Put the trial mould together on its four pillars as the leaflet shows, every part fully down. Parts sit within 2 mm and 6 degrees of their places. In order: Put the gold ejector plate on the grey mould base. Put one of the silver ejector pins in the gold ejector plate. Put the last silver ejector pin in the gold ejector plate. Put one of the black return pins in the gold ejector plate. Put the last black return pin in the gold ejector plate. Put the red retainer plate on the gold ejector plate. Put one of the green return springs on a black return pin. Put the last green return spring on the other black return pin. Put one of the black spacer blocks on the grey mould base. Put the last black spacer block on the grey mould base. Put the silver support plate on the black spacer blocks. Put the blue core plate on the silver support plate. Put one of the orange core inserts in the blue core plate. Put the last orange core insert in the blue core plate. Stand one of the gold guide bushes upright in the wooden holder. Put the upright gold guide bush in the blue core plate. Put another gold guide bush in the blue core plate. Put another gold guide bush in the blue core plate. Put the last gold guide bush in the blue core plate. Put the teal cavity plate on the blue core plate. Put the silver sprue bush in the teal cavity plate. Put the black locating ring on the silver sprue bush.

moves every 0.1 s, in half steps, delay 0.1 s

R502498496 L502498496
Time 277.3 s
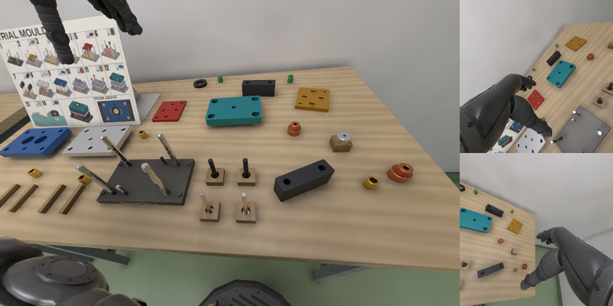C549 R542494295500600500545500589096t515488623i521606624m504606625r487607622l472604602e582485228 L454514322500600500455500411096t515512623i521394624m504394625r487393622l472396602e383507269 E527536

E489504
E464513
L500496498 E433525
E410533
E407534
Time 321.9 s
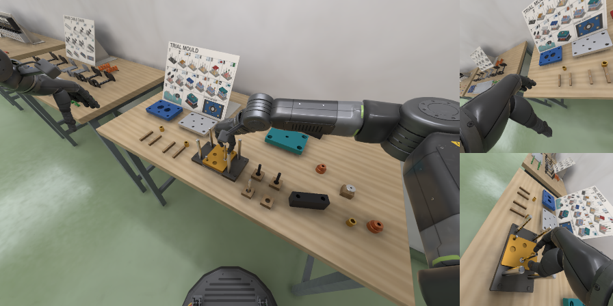C548 R498608354499600504431497572011t515528625i515565626m506543574r490540566l479539560e590550307 L392576357500600500500500400096t515512623i521394624m504394625r487393622l472396602e369552262 E500546

R513430479e516460489
R528432451498500500500e537456476
R542452422
R554478401496500500500
R557496397
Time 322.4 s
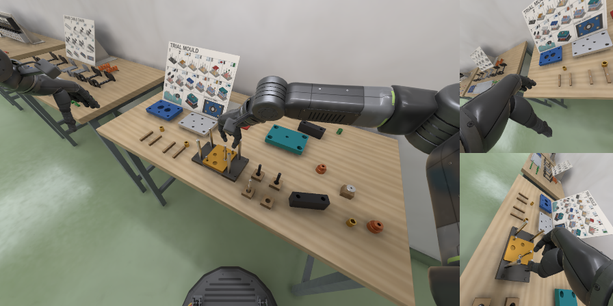C548 R503595346499600503431497572013t515527625i516566626m506543574r490540566l478539560e597542303 L393576357500600500500500400096t515512623i521394624m504394625r487393622l472396602e370552262 E500546

R557510399496500498500
R552520406496500498500
R539538428e538512466
R524552455496500500500
R513548477
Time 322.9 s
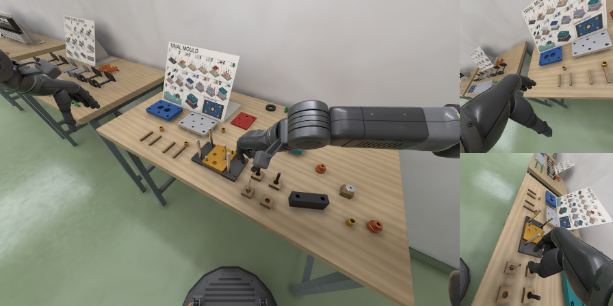C548 R516598324499600501431499572013t515527625i516566626m506543574r490540566l478539560e611544293 L392576357500600500500500400096t515512623i521394624m504394625r487393622l472396602e369553263 E500546

R506530492
R502514498
hold
hold
hold
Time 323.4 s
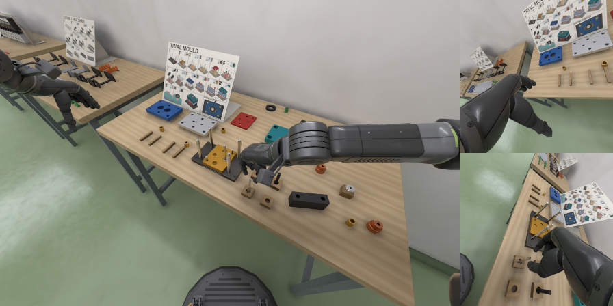C548 R518605322499600500431500572013t515527625i516566626m506543574r490540566l478539560e613547292 L392576357500600500500500400096t515512623i521394624m504394625r487393622l472396602e369553262 E500546

hold
R502506498
R502516498502500498500
R502528498
R502534498
R502530500
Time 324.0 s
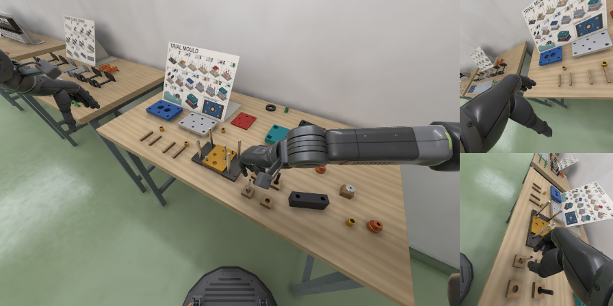C548 R518608322500600501431500572013t515527625i516566626m506543574r490540566l478539560e612549292 L392576357500600500500500400096t515512623i521394624m504394625r487393622l472396602e369553262 E500546

R502522498
R502510498
hold
hold
hold
